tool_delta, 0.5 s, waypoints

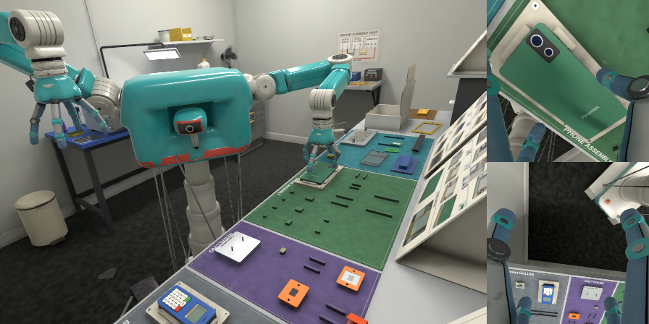R -398 158 606, 1 100 -1, 96 0 29, 126, tips 0 -73 123, 72 0 123, 0 72 123, -72 0 123. L 238 395 894, 1 100 -1, 80 -1 -59, 78, tips 0 46 123, 93 0 111, 0 -45 123, -92 0 112. Base. Camera 447, -3 39 92, 100 7 0

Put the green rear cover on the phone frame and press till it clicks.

R500500500 L535513440500500501503t500501500i503500497m500498500r497500497 B500500500
